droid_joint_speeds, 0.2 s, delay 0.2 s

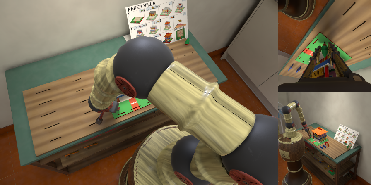R joints -2 -9 84 85 -58 23 127, 437 -75 77, 12 -33 -94, 94 35 0, 27. Torso joints 326. Base. Camera 121 173 984, 27 -39 -88, -76 -65 6

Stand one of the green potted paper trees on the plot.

[0.00, 0.01, 0.00, 0.00, 0.00, 0.00, 0.00, 0.81, -0.003, 0.000, 0.000, 0.00]
